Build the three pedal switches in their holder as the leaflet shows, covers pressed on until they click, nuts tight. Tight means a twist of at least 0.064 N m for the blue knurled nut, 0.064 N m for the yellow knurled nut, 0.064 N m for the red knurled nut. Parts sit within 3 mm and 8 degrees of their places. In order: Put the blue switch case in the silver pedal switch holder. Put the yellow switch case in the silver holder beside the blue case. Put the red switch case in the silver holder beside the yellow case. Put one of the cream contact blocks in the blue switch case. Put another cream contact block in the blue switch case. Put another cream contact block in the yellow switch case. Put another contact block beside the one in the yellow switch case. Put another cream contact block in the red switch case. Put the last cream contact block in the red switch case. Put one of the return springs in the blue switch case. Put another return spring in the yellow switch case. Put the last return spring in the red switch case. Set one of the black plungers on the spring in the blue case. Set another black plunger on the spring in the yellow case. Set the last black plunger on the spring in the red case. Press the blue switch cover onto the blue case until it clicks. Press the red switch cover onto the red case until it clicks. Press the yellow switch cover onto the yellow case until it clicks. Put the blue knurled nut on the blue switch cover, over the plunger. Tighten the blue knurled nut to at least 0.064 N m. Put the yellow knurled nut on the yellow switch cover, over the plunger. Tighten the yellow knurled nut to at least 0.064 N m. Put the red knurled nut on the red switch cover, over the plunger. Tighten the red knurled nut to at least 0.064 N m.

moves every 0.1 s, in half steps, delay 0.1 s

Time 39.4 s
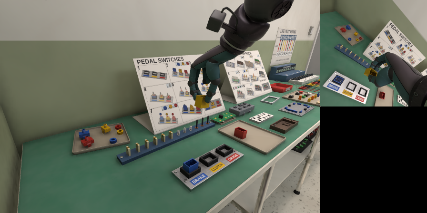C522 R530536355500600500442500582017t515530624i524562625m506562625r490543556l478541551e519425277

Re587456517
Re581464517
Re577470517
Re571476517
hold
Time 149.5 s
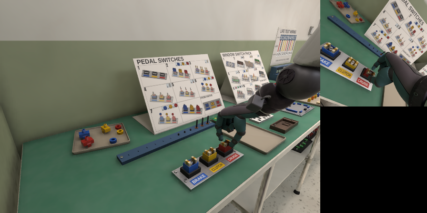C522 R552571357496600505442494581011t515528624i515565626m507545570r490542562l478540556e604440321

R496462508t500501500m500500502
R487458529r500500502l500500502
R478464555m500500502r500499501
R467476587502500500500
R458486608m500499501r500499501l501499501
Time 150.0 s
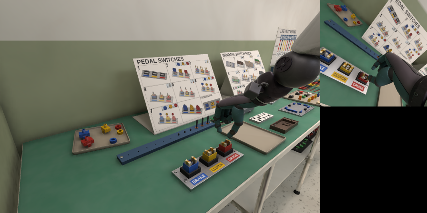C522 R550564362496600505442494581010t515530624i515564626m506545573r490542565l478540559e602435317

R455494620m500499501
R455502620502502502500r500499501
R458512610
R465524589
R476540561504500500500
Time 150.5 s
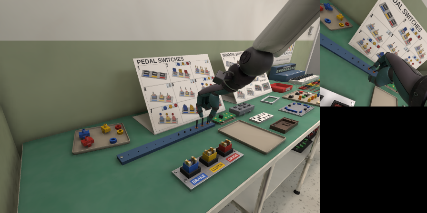C522 R541564386496600506443493582009t515530624i515564626m506543574r490540566l479539560e595441326

R487552533
R496556512
R500544502
R502526498
hold
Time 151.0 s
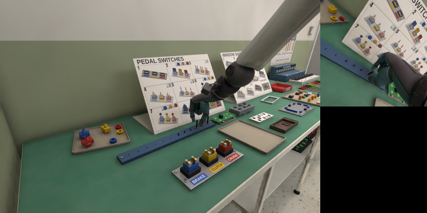C522 R538574395496600507443492582009t515530624i515564626m506543574r490540566l479539560e592452334

R500500498500500500500
hold
hold
Rt500505500i500495500
hold
Rt500505500i500495500
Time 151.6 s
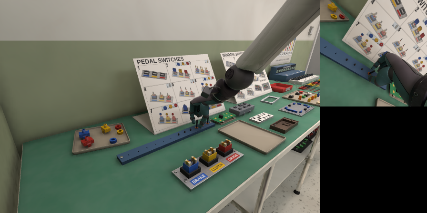C522 R538575395496600507443492582006t515532624i515562626m506543574r490540566l479539560e592453334

Rt500505500i501494500
Rt500505500i501495500
Rt500505500i501494500
Rt500505500i501494500
Rt500504498i500495498m500500499
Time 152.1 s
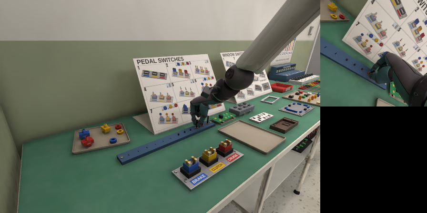C522 R538575395496600507443492582000t515538625i516556626m506543574r490540566l479539560e592453334

R500498496t501506498i501493497m500500497r500500497l500500498
R500484496t501506497i501495497
R500464494m500500497r500500497l501500497
R497444482m500500497r500500497
R493436464m500500497l501501498
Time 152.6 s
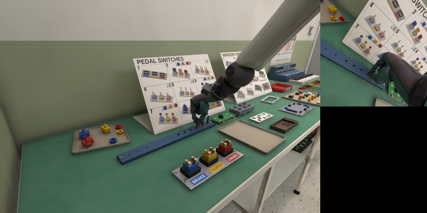C522 R537572394496600507443492582000t515538624i517555626m506544571r490540563l479539557e591451333

R483446435
R476460409m500500497r500501498l500501498e476440461
R472478387e469448465
R469490379e461456472
R469498375e453462476
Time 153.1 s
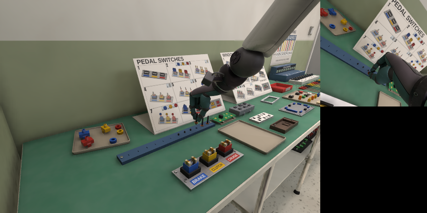C522 R533563378495600507443492582000t515538624i517555625m506544567r490541560l479540554e588438325

R467500375
R467500375
R469500375
R471500383
R474502393
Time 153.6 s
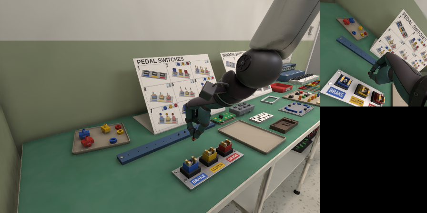C522 R526563351495600507443492582000t515538624i517555625m506544567r490541560l479540554e577431321

R479504415
R486504437
R493504462
hold
hold
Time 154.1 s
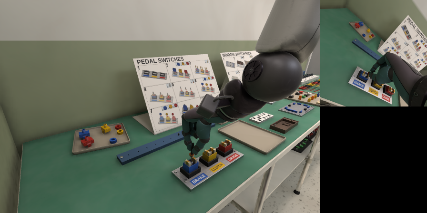C522 R522564336496600507443492582000t515538624i517555625m506544567r490541560l479540554e568430320

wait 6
R500500498
R500502498
R500504498
R500506500
R500508500
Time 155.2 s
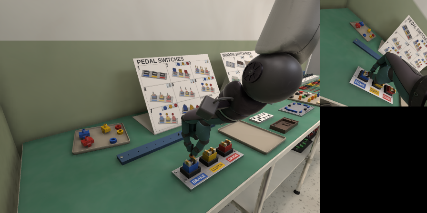C522 R522564336496600507443492582000t515538624i517555625m506544567r490541560l479540554e567431321

R500510500e507514514
R502510498e507516516
R502510498e505514514
R502510498
R500510500
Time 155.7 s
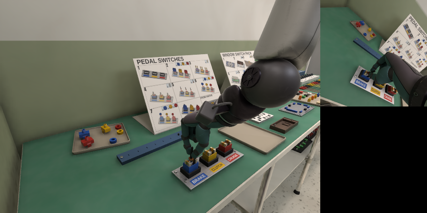C522 R522566336496600507443492582000t515538624i517555625m506544567r490541560l479540554e568434324

R500508500
hold
R502502498
hold
hold
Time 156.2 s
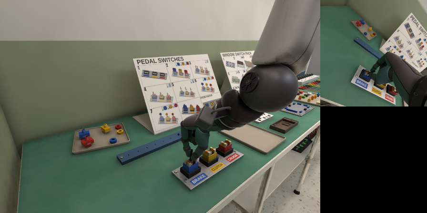C522 R522568336496600507443492582000t515538624i517555625m506544567r490541560l479540554e567436325

hold
hold
Rt500503499i500496499
Rt500501500i500499500
Rt500498500i500502500
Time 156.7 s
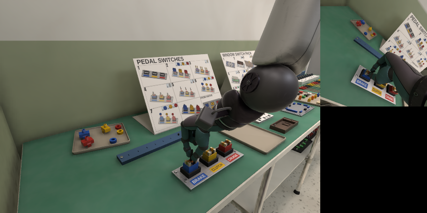C522 R522568336496600507443492582000t515538624i516556626m506544567r490541560l479540554e567436325

Rt500496500i500504500
Rt500494500i499506500m500500501r500500501l500500501
Rt500494500i499506500m500500502r500500502l500499502
Rt500496500r500499505l500498503
Rm500500502
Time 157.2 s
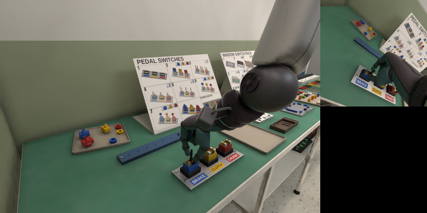C522 R522568336496600507443492582006t515532624i516562626m507544568r490541561l478540556e567436325

R500492498m500500502l501499502
R500472498m500500502r500500502l501500502
R502454500m500500502
R504446508m500500502
R511452522m500500502l500501501
